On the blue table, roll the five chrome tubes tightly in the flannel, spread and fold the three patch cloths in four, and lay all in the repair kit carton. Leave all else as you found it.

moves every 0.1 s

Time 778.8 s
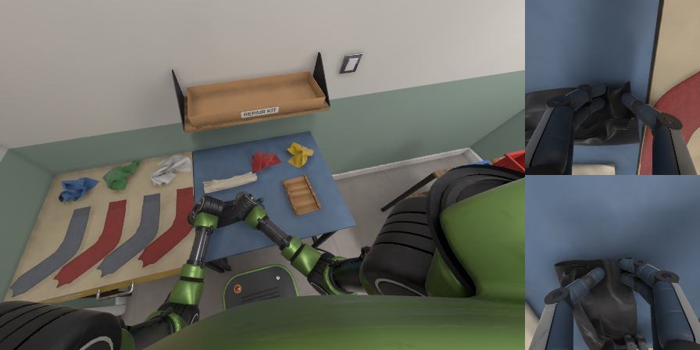C558 R476720333500600499521499402020t500481645i512518646m488517646e544658259 L431720316501600500400501492021t500521645i512483647m488482646e438658232

R500501503t500504500i500495500m500495500 L504502499i500505500m500505500
R500501502t500504500 L504502499t500496500i500505500
R500501502t500504500i500495500m500495500 L505502499t500495500i500505500m500505500
R500501503t500504500i500495500m500495500 L505502499i500505500m500505500
R500501503t500504500 L505502499t500496500i500505500m500505500
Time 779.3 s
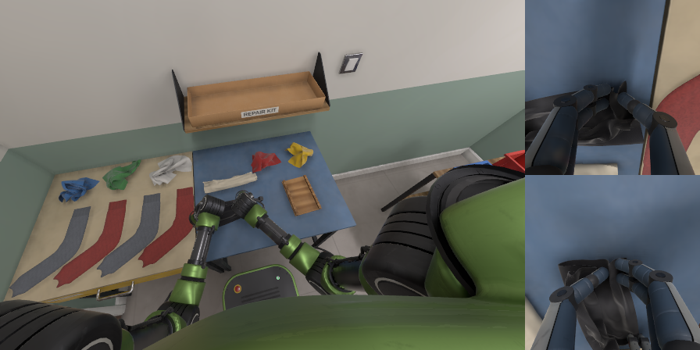C558 R475720334500600498522498402007t500487645i512511646m488511646e543658260 L433720316501600500400501492008t500515645i512490646m488489646e438658232

R500501502t500504500i500495500m500495500 L504502499t500496500i500505500m500505500
R500501501t500504500i500496500m500495500 Li500505500m500505500
Rt500504500i500496500 L502502499t500496500i500505500m500505500
Rt500504500i500495500m500495500 Lt500496501i500505500m500505500
Rt500505500m500495500 Li500506500m500505500
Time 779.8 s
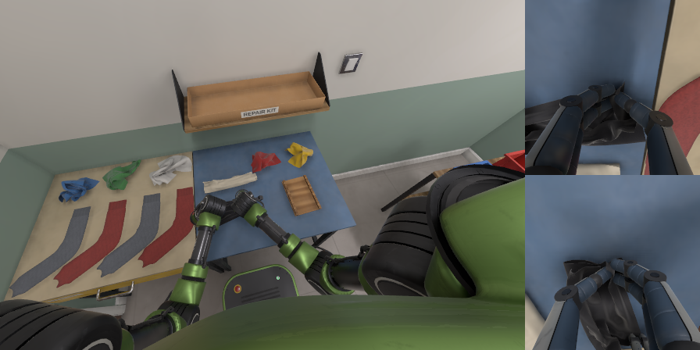C558 R475720335500600498522498402000t500491645i512506647m488506647e542658261 L433720316501600500400501492000t500511645i512495647m488495647e437658232

Rt500505500i500495500m500494500 Lt500499499i500502499m500501499
Rt500502499i500498499m500498499 Lt500488494i500510495m500510495
Rt500513494i500489495m500489495 Lt500478488i500518490m500518490
Rt500523487i500481490m500481490 L500502499t500472483i500523487m500523487
Rt500530482i500476487m500475487 Lt500472484m500523488
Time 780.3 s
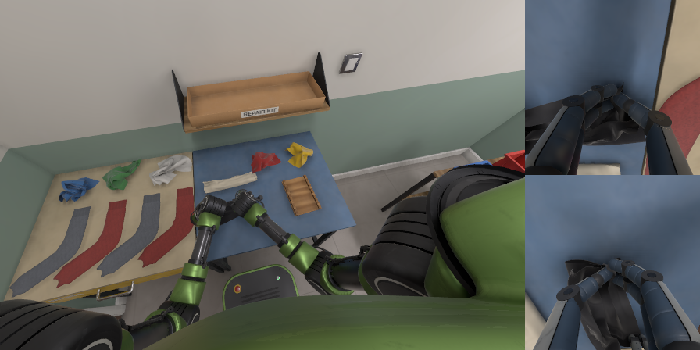C558 R475720335500600498522498402000t500492646i512503647m488505647e542658261 L434720316501600500400501492000t500510645i512498646m488497646e438658232

Rt500529482m500476487
hold
R501500499i500479488 L500500499
R501498498 L500497499501501500500
R500494497501500500500 L500492499502502499500
R500490496502500501500 L500488499503503499500
R500487495 L501484499503503499500
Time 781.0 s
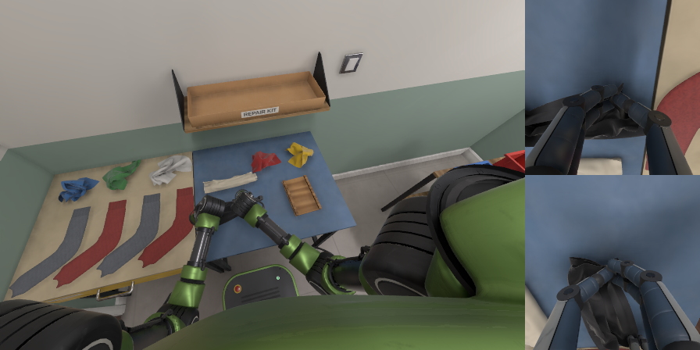C559 R478717334500600499523499403000t500493645i512502646m488504647e546657259 L437717315502600502400503493000t500509645i512498646m488497646e441658229

R500485494502501501500 L501482499503503500500
R500485494502500501500 L502482500503503500500
R500486495502500501500 L501483501503503500500
R500488496502500501500 L501486501503502499500
R500491497 L501489500
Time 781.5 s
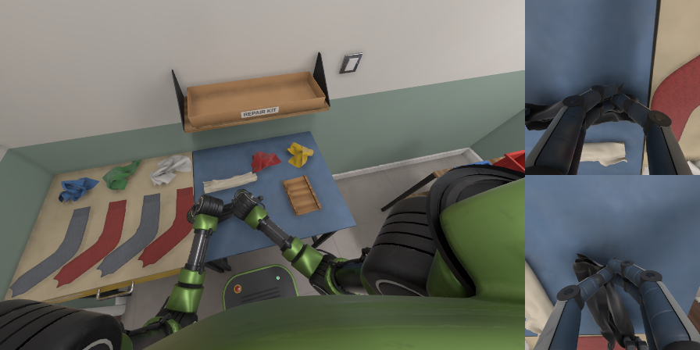C559 R477711332498600502522503403000t500493645i512502646m488504647e548658258 L437709316503600507400504498000t500509645i512498646m488497646e440657227

L501493499501501500500
R500497498 L501496499501501500500
hold
hold
hold
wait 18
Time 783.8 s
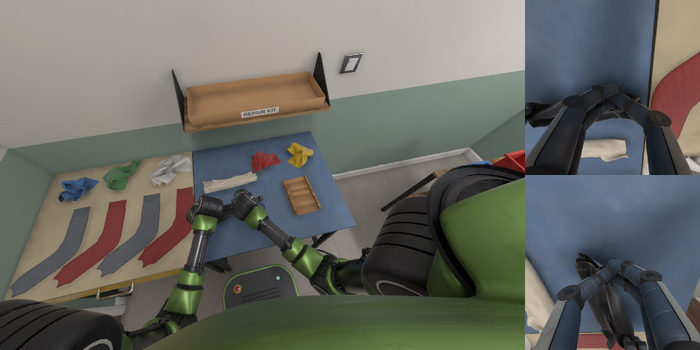C559 R477710331498600503522503402000t500493645i512502646m488504647e548658257 L437708316504600508400504499000t500509645i512498646m488497646e440657226

R501496498501500501500 L500496499501500500500
R501492497502500501500 L501490498503501500500
R502486494503501502500 L501483498505502500500
R502480493504501502500 L502477497506504500500
R503476491504501502500 L502473496507504499500
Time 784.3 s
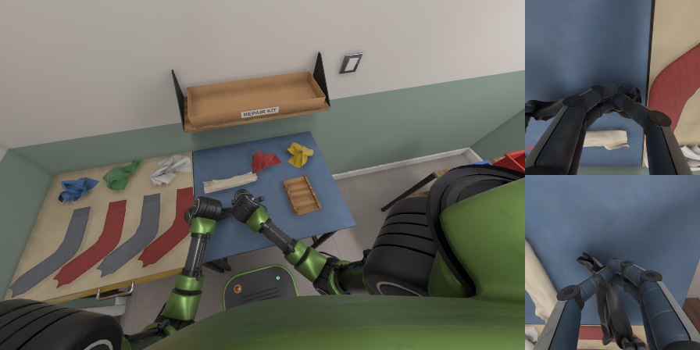C559 R478705330496600506521507403000t500493645i512502646m488504647e551658256 L437702315504599513400504502000t500509645i512498646m488497646e440657223

R503474491505502502500 L503470496508505499500
R503473491505502503500 L502469497508505499500
R502473491505502503500 L502469497508505500500
R503473492505501503500 L502469497508504500500
R502472493504501502500 L502469496508504500500
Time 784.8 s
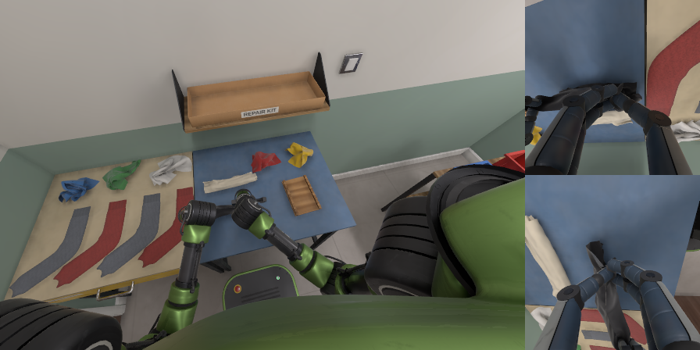C558 R476694327492599514518515403000t500493645i512502646m488504647e552658253 L435689315506597525401504510000t500509645i512498646m488497646e435657218

R502472493504501502500 L501469496509504499500
R502471493504502502500 L501469496508503500500
R502471493504502503500 L500469496508503500500
R502470493503502503500 L501468497508502501500
R502471494503502502500 L501468497508502501500
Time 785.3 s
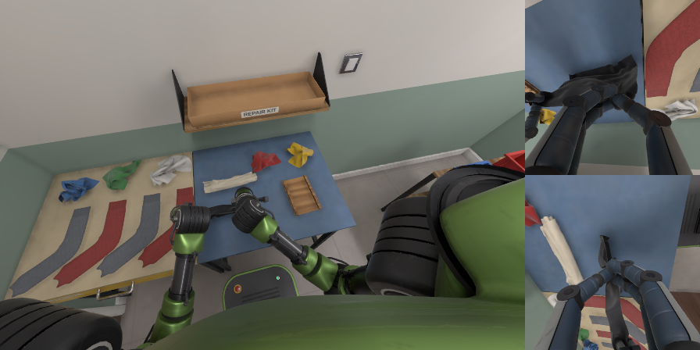C558 R477681325489597520514521403000t500493645i512502646m488504647e554657252 L436676315508593536401502515000t500509645i512498646m488497646e434656214

R502471494503501502500 L501469497508502501500
R501472495503501502500 L500470497508502500500
R501473495503501502500 L500473497507502500500
R501478496503501502500 L501478498506502500500
R501483497502501501500 L501483498
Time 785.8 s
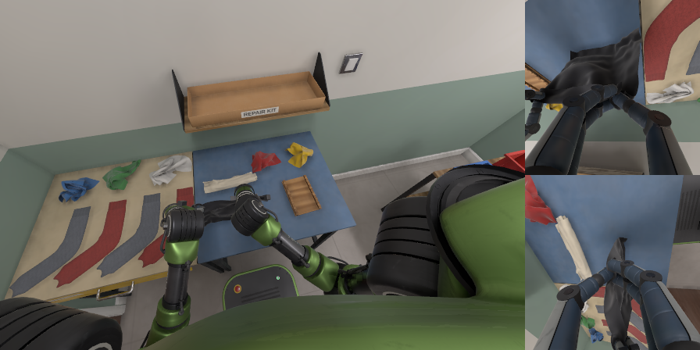C558 R477670323486596525512526404000t500493645i512502646m488504647e554658253 L436664314509589545402500518000t500509645i512498646m488497646e433655211

L501490499502501500500
R500495499
hold
hold
hold
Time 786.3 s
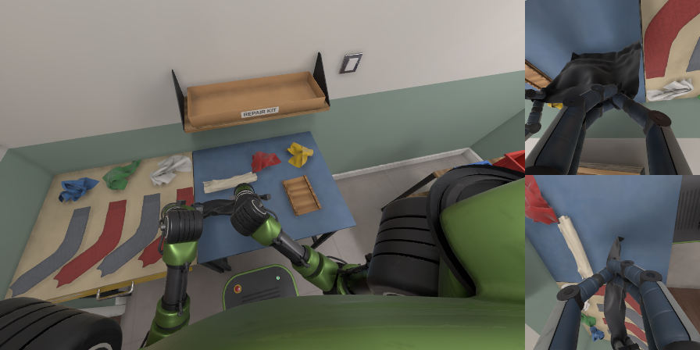C558 R477668323486596525512527404000t500493645i512502646m488504647e553658253 L436662314509588546402500519000t500509645i512498646m488497646e433655211

hold
hold
hold
hold
hold
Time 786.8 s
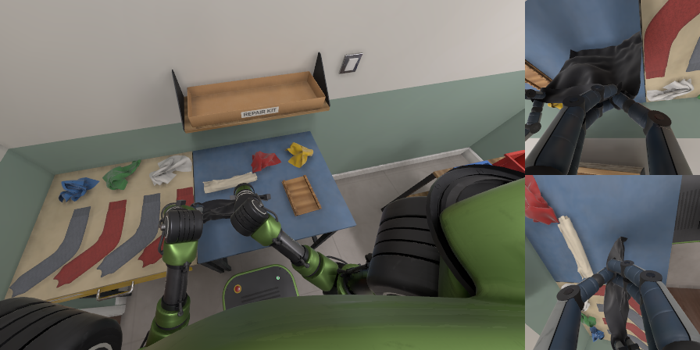C558 R477668323486596525512527404000t500493645i512502646m488504647e553658253 L436662314509588546402500519000t500509645i512498646m488497646e433655211

hold
hold
hold
hold
hold
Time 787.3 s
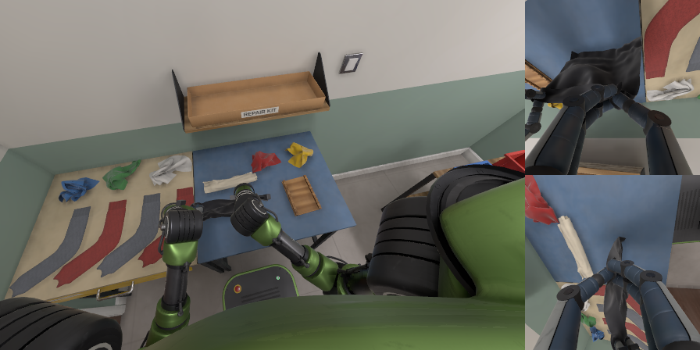C558 R477668323486596525512527404000t500493645i512502646m488504647e553658253 L436662314509588546402500519000t500509645i512498646m488497646e433655211

hold
hold
hold
hold
hold
hold
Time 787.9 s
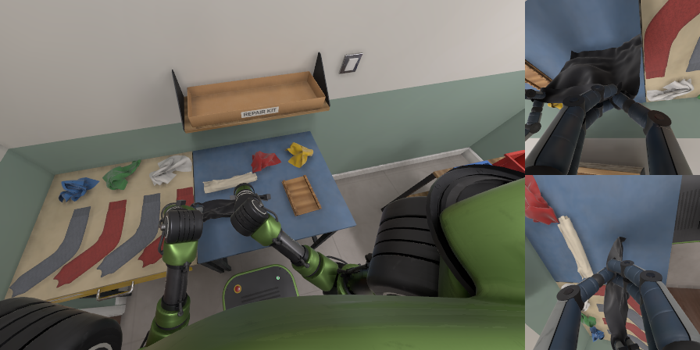C558 R477668323486596525512527404000t500493645i512502646m488504647e553658253 L436662314509588546402500519000t500509645i512498646m488497646e433655211

hold
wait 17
R502500495499500500500 L502500495499501501500
R505500490498500500500 L504500490497502501500
R509501483496499499500 L508502485494503501500
R511501480495499498500 L509502485494503500500
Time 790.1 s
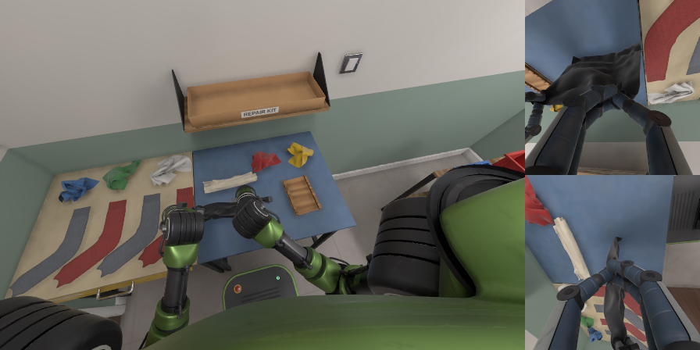C558 R478668320487596523512524404000t500493645i512502646m488504647e555657252 L437663311509590543402500521000t500509645i512498646m488497646e433655210

R509501484496499498500 L506502490496502500500
hold
hold
hold
hold
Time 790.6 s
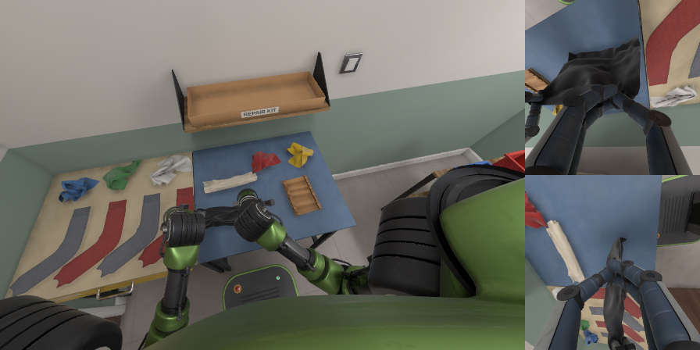C558 R480669316488597519513521403000t500493645i512502646m488504647e557657251 L438663309510591540403501523000t500509645i512498646m488497646e432655210

hold
L501499499
hold
hold
hold
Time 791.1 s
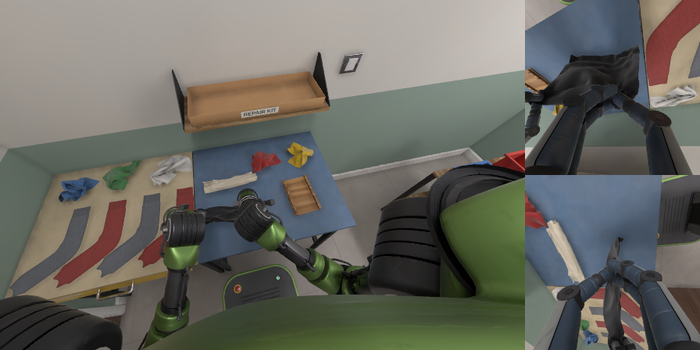C558 R480669316488597519513521403000t500493645i512502646m488504647e557657251 L438663309510591540403501523000t500509645i512498646m488497646e432655210

hold
hold
hold
hold
hold
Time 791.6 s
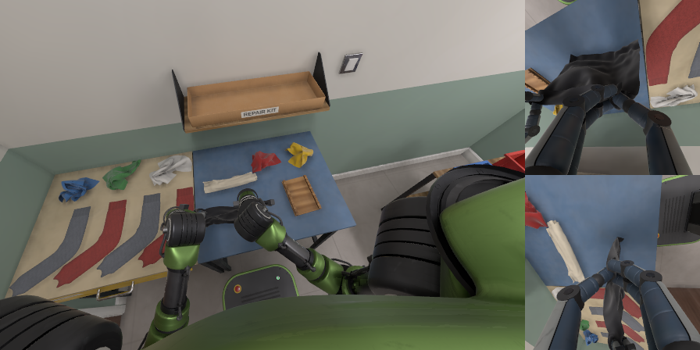C558 R480669316488597519513521403000t500493645i512502646m488504647e557657251 L438663309510591540403501523000t500509645i512498646m488497646e432655210

hold
hold
hold
hold
hold
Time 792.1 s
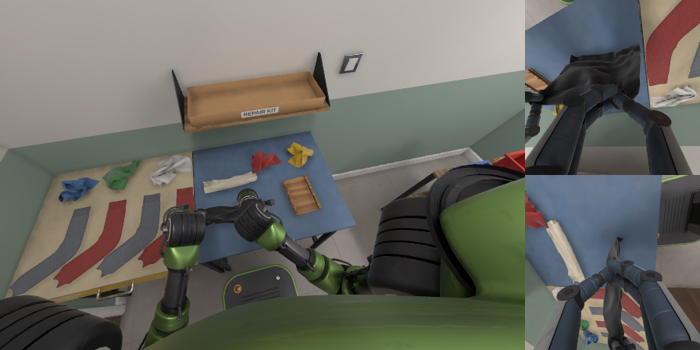C558 R480669316488597519513521403000t500493645i512502646m488504647e557657251 L438663309510591540403501523000t500509645i512498646m488497646e432655210

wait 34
R500503504 L500503503499501500500
R499506509 L500506507498501500500
R499511516499499499500 L500511514497501500500
R498515521498499499500 L500516519496501501500
R497519526 L499519523496501501500
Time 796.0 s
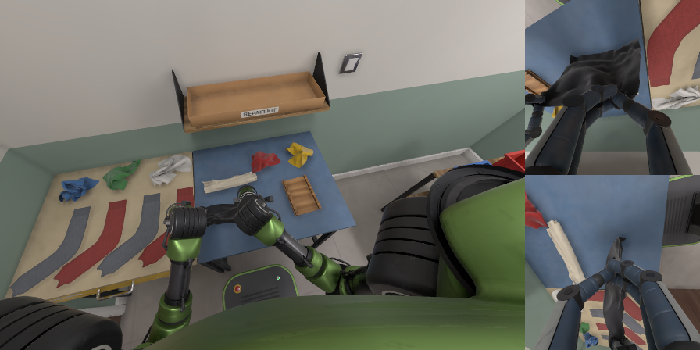C558 R480672321489598518514519403000t500493645i512502646m488504647e554657252 L438667313510592537403501524000t500509645i512498646m488497646e433656215

R496521528498499499500 L498521525496501501500
R495522529 L496521526496500500500
R494522529 L495522527496499500500
R494522529499500500500 L494522528496498500500
R494521529 L494522529497497501500
